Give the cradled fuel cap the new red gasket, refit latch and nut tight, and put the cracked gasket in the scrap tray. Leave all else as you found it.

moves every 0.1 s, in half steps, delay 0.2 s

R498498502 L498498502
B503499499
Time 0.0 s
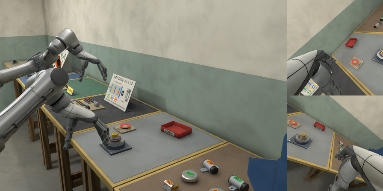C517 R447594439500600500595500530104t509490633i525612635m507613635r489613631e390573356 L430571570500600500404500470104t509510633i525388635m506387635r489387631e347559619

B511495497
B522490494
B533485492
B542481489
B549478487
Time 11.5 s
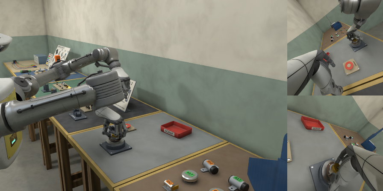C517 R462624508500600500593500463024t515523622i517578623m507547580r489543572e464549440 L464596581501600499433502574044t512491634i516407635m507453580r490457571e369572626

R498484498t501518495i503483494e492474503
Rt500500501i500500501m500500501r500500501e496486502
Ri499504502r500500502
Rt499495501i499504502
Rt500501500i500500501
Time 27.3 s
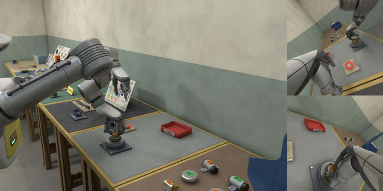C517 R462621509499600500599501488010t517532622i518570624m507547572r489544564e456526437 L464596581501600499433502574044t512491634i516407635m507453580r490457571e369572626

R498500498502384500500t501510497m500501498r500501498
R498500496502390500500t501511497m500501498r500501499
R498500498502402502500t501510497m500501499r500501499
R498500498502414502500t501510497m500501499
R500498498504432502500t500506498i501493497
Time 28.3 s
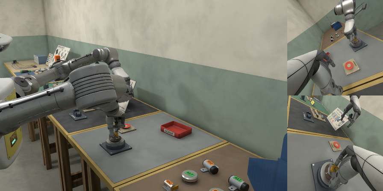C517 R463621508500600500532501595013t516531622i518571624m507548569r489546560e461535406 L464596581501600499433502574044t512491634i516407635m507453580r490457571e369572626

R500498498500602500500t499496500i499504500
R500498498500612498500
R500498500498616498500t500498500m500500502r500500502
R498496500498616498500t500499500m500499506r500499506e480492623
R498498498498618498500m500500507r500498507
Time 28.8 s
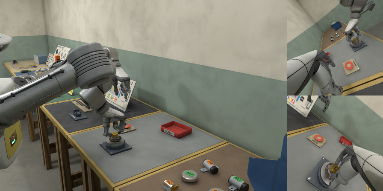C517 R462621508498600501592501540018t516527622i517575624m507548569r489545560e458527427 L464596581501600499433502574044t512491634i516407635m507453580r490457571e369572626

R498498498496618498500m500500507r500498507
R498498498496618500500m500500505r500499505
R496498498498616500500t501503500i501496499m500500504r500500504
R496500498498616500500t501505500i501494499
R496500498498596500500i501495500
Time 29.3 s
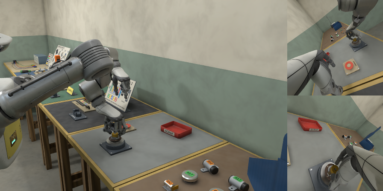C517 R463620509499600501581501441019t516527622i517576624m507547579r489543570e454531450 L464596581501600499433502574044t512491634i516407635m507453580r490457571e369572626

R498500498498552500500t500504500i500496500
Rt500503499i500497499m500500499r500500499
Rt500507498i501493497m500500497r500500497
R496498498500500500500t501510497i502489495m500500496
R498498498500480500500t501510497r500500497e496490500
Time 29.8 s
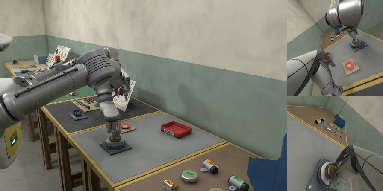C517 R462621509500600500539500408012t516531622i518571624m507547579r489543571e455536455 L464596581501600499433502574044t512491634i516407635m507453580r490457571e369572626

R498498498500436500500t501511497i502489496m500500497r500500497
R496496496500400500500t501511497m500500497r500500497
R496496496502386500500t501511497m500500497r500500497
R498498496502384500500t500510497m500500497r500501497
R498498498502384500500t500510497m500500497r500501497e511476419
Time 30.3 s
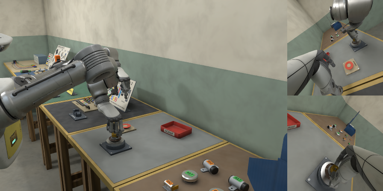C517 R462621509499600500578500438010t517532621i519570623m507547574r489543566e455530448 L464596581501600499433502574044t512491634i516407635m507453580r490457571e369572626

R498498498500384498500t500510497m500500497r500501497
R498496498502384498500t500510497m500500497
R498498496502386500500t500510498m500501498r500501498
R500498496502384502500t500510498m500501498e517524385
R498498496502390502500t500510497m500501499r500502499e508520406
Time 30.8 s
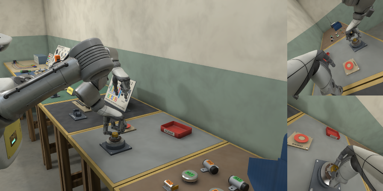C517 R462621509500600499594500535010t517532621i518570623m507547569r489545561e458527424 L464596581501600499433502574044t512491634i516407635m507453580r490457571e369572626

R498498498504404500500t500510497
R500498498504418500500t500510497
R502498498504436500500t500506499i500494498
R502498498504462502500t500501500i500499500r500499500
R500498498502498502500t500499500i500501500
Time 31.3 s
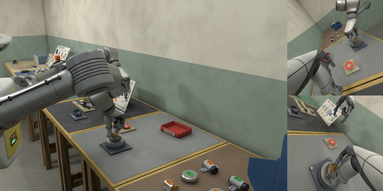C517 R462621508500600499535501594011t517532622i518570623m507548568r489547560e461535406 L464596581501600499433502574044t512491634i516407635m507453580r490457571e369572626

R500500498500538502500
R498500498500566500500i500501500e480440550
R498498500500582500500t500499500i500501500
R500496498500598498500t500497500i500503500
R500496498500610498500
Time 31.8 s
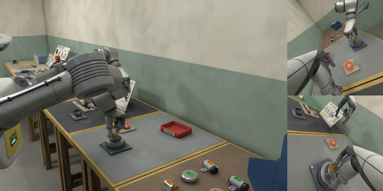C517 R462621508499600500554501584014t516530622i518572623m507548568r489546560e459528412 L464596581501600499433502574044t512491634i516407635m507453580r490457571e369572626

R498498500498616498500i500501500
R498498500498616498500t500498500m500499505r500499504e481492621
R498498500496616498500m500498508r500497507
R498498498496618498500i499501500m500498508r500498508
R496498498498618500500m500500507r500499506
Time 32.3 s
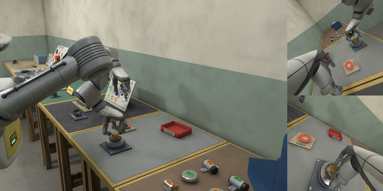C517 R463621509499600501600501503018t516527622i518574623m507547571r489545562e454524438 L464597581501600499433502574044t512491634i516407635m507453580r490457571e369572626

R496500498498618500500t501503500i500498500m500501505r500500505e491536578
R496500498498618500500t501505500i501495500
R496498498498602500500
R496498498498564502500t501504500i500496500
R498500498500528502500t500502500i500498499r500500499
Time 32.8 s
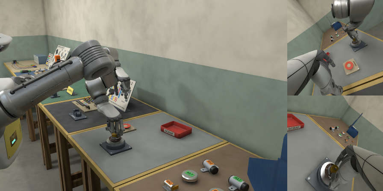C517 R462620509500600501553500415014t516530622i518572624m507547580r489543572e453532455 L464596581501600499433502574044t512491634i516407635m507453580r490457571e369572626

R498500498500506500500t500506498i500494497m500500497r500500497
R496500498500480500500t501510497i502490496
R498498498500436500500t501510497m500500496r500500497
R498496498500402500500t501511497i502489496m500500497r500500497
R498498496500388500500t500510497m500500497r500500497e499460452
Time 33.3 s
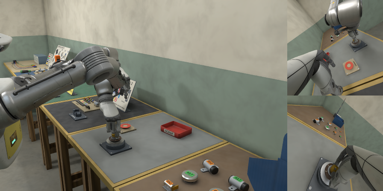C517 R462621509500600500545500411011t517532621i518570623m507547577r489543569e453532455 L464596581501600499433502574044t512491634i516407635m507453580r490457571e369572626

R498498498500386500500t500510497m500500497r500500497
R498498498502384500500t500510497m500500497r500501497
R500498498502384500500t500510497m500500497r500501497
R498498498502386500500t500510497m500500497r500501497e520498396
R498498498502386500500t500511498m500500497
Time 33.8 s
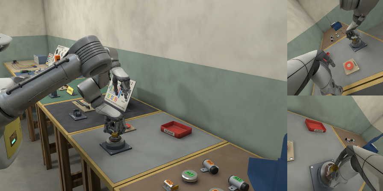C517 R462621509499600500600501491010t517532621i518570623m507547572r489544564e455524437 L464596581501600499433502574044t512491634i516407635m507453580r490457571e369572626

R498498498502386500500t500511497m500501497r500501498
R498498498502392502500t500511497e513520405
R498500498502406502500t500510497r500502499
R498498498502420502500t500510497
R500498498504434502500t500507499i501493498
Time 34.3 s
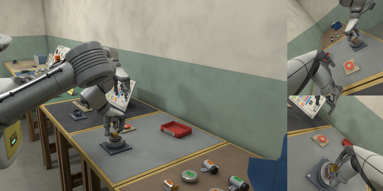C517 R462620508500600499562501579011t517532621i518570623m507548568r489545561e458527412 L464596581501600499433502574044t512491634i516407635m507453580r490457571e369572626

R500498500504460502500t500502500i500498500r500499500
R500500500502492500500t500499500i500501500e505512494
R498500500500530500500e485458530
R496500498500558500500t500500499i500501499e481446548
R496498498500576500500t500499500i500501500
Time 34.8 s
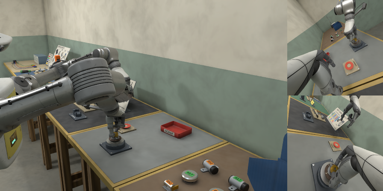C517 R463620508500600500531500595013t516531622i518571623m507548568r489546560e459531408 L464596581501600499433502574044t512491634i516407635m507453580r490457571e369572626

R500498498500594500500t500497500i500503500
R502498498500608500500
R500498500498616498500e481480615
R500496500498618498500m500499505r500499505
R498496500496618498500t500499500m500498508r500498507
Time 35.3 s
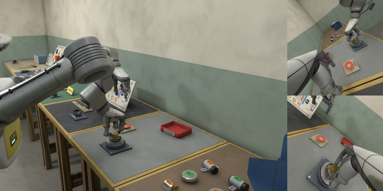C517 R462621508498600501589501546017t516528622i518575623m507548568r489546560e455522427 L464596581501600499433502574044t512491634i516407635m507453580r490457571e369572626

R498498498496618498500m500498508r500498508e480512606
R498500496496618498500m500500506r500499506
R496498498498616498500t500502500i499499500m500501505r500500504
R496498498498616500500t501504501i500496501
R498498498498606500500
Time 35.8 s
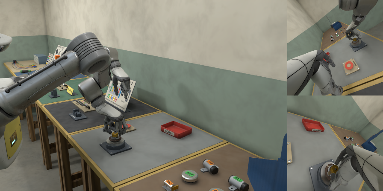C517 R463620508500600501584501446018t516527622i518575623m507546578r489543570e451526451 L464596581501600499433502574044t512491634i516407635m507453580r490457571e369573626

R498500498498566500500t501504500i501495500
R496500498500526500500t500501499i500498499
R496498498500504500500t501506498i501494497m500500498r500500498
Rt501510497i502490496m500500496r500500497
R498498498500488500500t500509498i501491497r500500497
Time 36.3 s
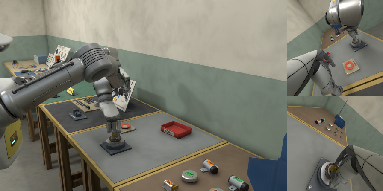C517 R462620509500600500539500408013t516531622i518572624m507547580r489543571e452532457 L464596581501600499433502574044t512491634i516407635m507453580r490457571e369572626

R498498498500450500500t500508498m500500497r500500497e495478489
R498498496500410500500t500507498m500500497r500500497
R498496496500390500500t500508498m500500497r500500497
R498498496500386500500t501509498i502490497m500500497r500500497
R498498498502384500500t501511497i502489496m500500497r500501497e508472424
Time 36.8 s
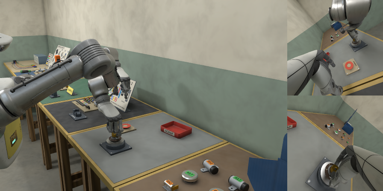C517 R462621509500600500574500433011t517532622i518571623m507547575r489543566e451526451 L464596581501600499433502574044t512491634i516407635m507453580r490457571e369572626

R498498498502384500500t501511497m500500497r500501497
R498498498502384500500t501511497m500500497
R498498498502386500500t501511497m500500497r500501498
R498498496502388500500t501511497m500501498e520520390
R498498496502392500500t501511497m500501498r500501499
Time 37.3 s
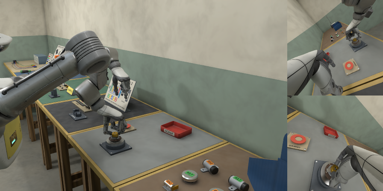C517 R462620509500600499596501530010t517532622i518570623m507547570r489545562e455523427 L464596581501600499433502574044t512491634i516407635m507453580r490457571e369572626

R498498498502404502500t501511497r499502499e510522425
R500498498502416502500t501510497
R500498500504426502500t500508498i501491497
R502498498504450500500t500503499i500497499r501499500e530576449
Rt500501500i500501500r501499501
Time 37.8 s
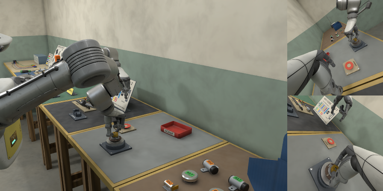C517 R462620508500600498539502592011t517533622i518570623m507548567r488547560e459530408 L464596581501600499433502574044t512491634i516407635m507453580r490457571e369572626

R500500498502520502500t500500499
R498500498500554502500i500501500e481448540
R498500498500572502500t500499500i500501500e489468545
R500498500500590500500t500497500i500502500
R502498498500608500500t499496500i499504499
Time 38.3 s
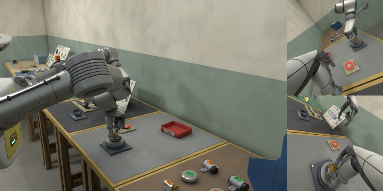C517 R462620508500600499546501589013t517531622i518572624m507548567r489546561e458528411 L464596581501600499433502574044t512491634i516407635m507453580r490457571e369572626

R500496500498616498500i500503500
R498496500498618498500i500501500m500499505r500498504
R498498500498618498500m500499506r500499506
R498498498498618498500m500500506r500499506
R498500496496618500500m500500507r500499506
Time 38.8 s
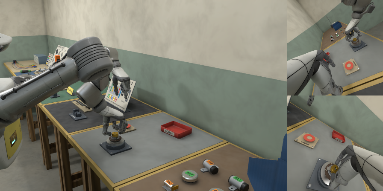C517 R462620509499600501599501513018t516527622i518576623m507547570r489545563e456525435 L464596581501600499433502574044t512491634i516407635m507453580r490457571e369572626

R496500496496618500500i500499500m500500507r500499505e486530589
R496500498498618500500t500504500i500496500
R496498500498616500500i500495500
R496498498498584502500t500504500i500495500
R498500498498544502500t500499500i500499500
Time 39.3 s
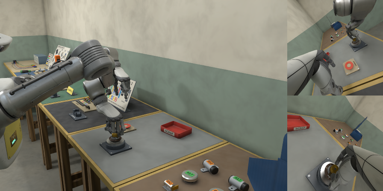C517 R462620509500600501561501421015t516529622i518573623m507547580r489544571e453532454 L464596581501600499433502574044t512491634i516407635m507453580r490457571e369573626

Rt500502500i501497499m500500499r500500499
R496500498500498500500t500507498i501493497m500500497r500500497
R496500498500460500500t501511497i502489495m500500496
R498498498502418500500t500510497r500500497
R498496498502392500500t501510498i502489497m500500497r500500497e499458458
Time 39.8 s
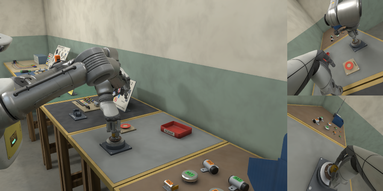C517 R462620509500600500539500408011t517531621i518570623m507547578r489544569e454534455 L464596581501600499433502574044t512491634i516407635m507453580r490457571e369572626

R498496498500384500500t501510498m500500497r500500497
R498498498500384498500t500510498m500500497r500500497
R498498498502384500500t500510498m500500497r500501497
R498498498502386500500t500510497m500500497r500501497
R498498498502386500500t501510497i502489495m500500497r500501497e518504391
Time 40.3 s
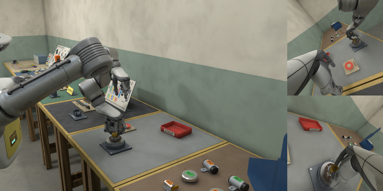C517 R462620509500600500598500480010t517532622i518570623m507547573r489544565e455525439 L464596581501600499433502574044t512491634i516407635m507453580r490457571e369572626

R498500498502386500500t501510497m500500497
R498500498502386500500t500510497m500501497r500501498e516524391
R498500496502398502500t500510497e509520417
R498498498502412502500t500510497r499501499
R498498500502424500500t500508498i501491497
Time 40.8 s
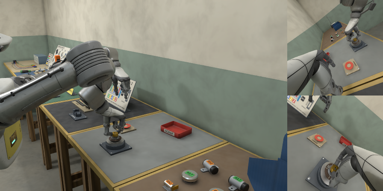C517 R462620508500600499568501573011t517532622i518570623m507548568r489546561e458528413 L464596581501600499433502574044t512491634i516407635m507453580r490457571e369572626

R500498500504446500500t500503499i500496499r500500501
R500498498502474502500t500501500i500501500r501499500
R498500498500514502500t500500499
R496500498500552500500t500499500i500501500
R496500500500574500500e482448556
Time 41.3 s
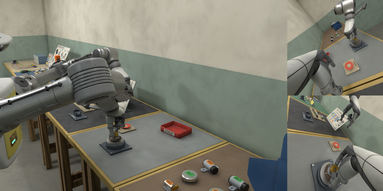C517 R462620508500600500528500596013t517531622i518571623m507548568r489546561e460534406 L464596581501600499433502574044t512491634i516407635m507453580r490457571e369572626

R498498500500590500500t500498500i500502500
R502498498500606500500t500497500i500503500
R502496498498614498500e482474611
R498498498496616498500m500499504r500499504
R498498500496616498500t500499501m500498508r500499506
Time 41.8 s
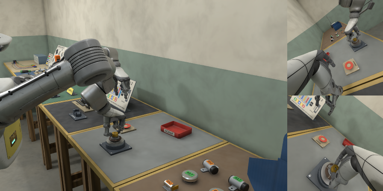C517 R462620508498600501586501551017t516528621i518574623m507548568r490545560e456524425 L464596581501600499433502574044t512491634i516407635m507453580r490457571e369572626

R498498498496618498500m500499509r500500507
R498498496496618498500t500499500m499500507r500499506e483520601
R496500496498616498500t500501500i499499500m499501505r500499505
R496498498498616500500t501505500i500496500m500500503
R498500498498614500500i500495500
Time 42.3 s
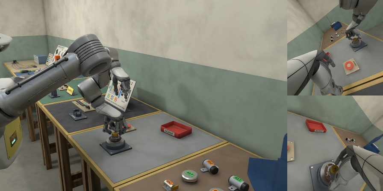C517 R463620508499600501588501452018t516527622i518575623m507547578r490544569e452526449 L464596581501600499433501574044t512491634i516407635m507453580r490457571e369572626

R498500500498578500500t501505500i501495500
R498500498498534500500t500502499i500499499
R496498496t500505498i501494497m500500498r500500498
Rt501509497i502490496m500500496r500500497
Rt501511497i502490496r500500497
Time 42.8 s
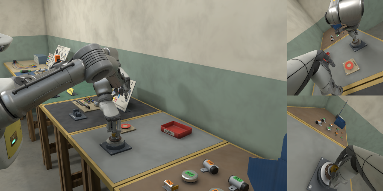C517 R463620509500600500539500408012t516531622i518572623m507547580r490543571e452533456 L464596581501600499433502574044t512491634i516407635m507453580r490457571e369572626

Rt501511497i502490496m500500497r500500497
R498498498500484500500t501511497m500500497r500500497
R498498498500442500500t501511497i501489496m500500497r500500497e496476485
R498498498502404500500t501511497m500500497r500500497
R498496498502386500500t501511497m500500497r500501497
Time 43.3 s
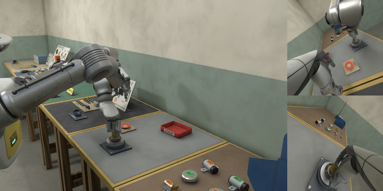C517 R462620509500600500547500412010t517532622i519570623m507547574r490543566e452530455 L464596581501600499433502574044t512491634i516407635m507453580r490457571e369572626

R498496498500384500500t501511497m500500497
R498498496500384500500t501511497m500500497r499501498e511474421
R498498498502384500500t501511497m500501497r499501498
R498498496502386500500t501511497
R498498496502386500500t501511497m500501499r500502499
